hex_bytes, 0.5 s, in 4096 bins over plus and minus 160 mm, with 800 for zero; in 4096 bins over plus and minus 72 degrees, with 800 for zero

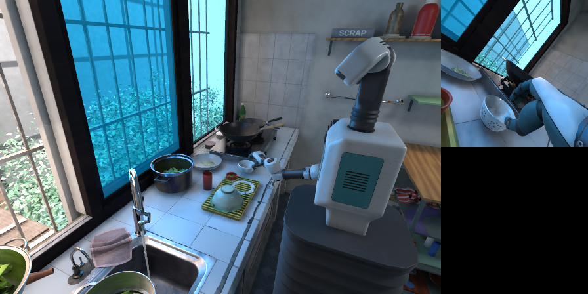R 216 711 1361, -24 76 61, -28 -65 70, 36, tips 15 21 124, 24 72 125, 6 72 125, -10 40 66, -21 39 60. Base. Camera 819, 1 41 91, 100 -2 0

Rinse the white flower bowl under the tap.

8136B9A427F2803805B9E80183C8008007C38008007CB80080180D802800800800800800800
